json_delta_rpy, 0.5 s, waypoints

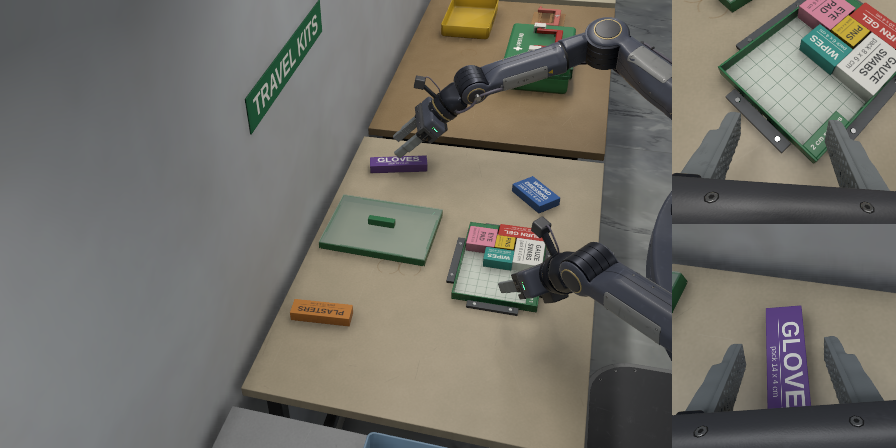R 751 -244 70, 71 19 -68, 26 -97 0, 61. L 421 201 101, 46 -54 -71, -76 -65 0, 65. Base. Camera 398 1289 1117, 25 -73 -63, -96 -28 -6

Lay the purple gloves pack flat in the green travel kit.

{"right": {"position": {"x": 12.2, "y": 5.6, "z": -36.0}, "rotation": {"roll": -0.4, "pitch": 0.1, "yaw": -0.5}, "grip": 0.32}, "left": {"position": {"x": 0.1, "y": 0.0, "z": 0.0}}}
